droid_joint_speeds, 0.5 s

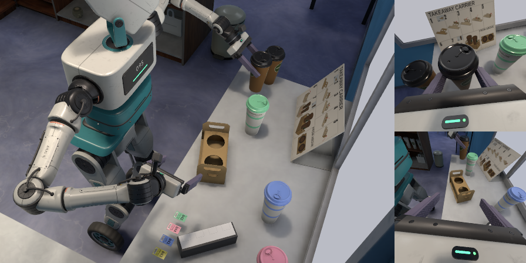R joints 39 76 -34 110 -52 69 -62, 411 -208 249, 8 81 -58, 99 -10 0, 128. L joints 110 111 -122 120 -116 28 17, 471 476 176, 82 -7 -57, -8 -100 0, 77. Torso joints 386. Base. Camera 722 -887 1334, -23 60 -77, 91 42 5

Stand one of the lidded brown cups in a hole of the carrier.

[0.00, 0.00, 0.00, 0.00, 0.00, 0.00, 0.00, 0.00, 0.15, -0.05, 0.55, 0.05, 0.92, 0.59, -0.70, 0.42, 0.000, 0.000, 0.000, 0.000]
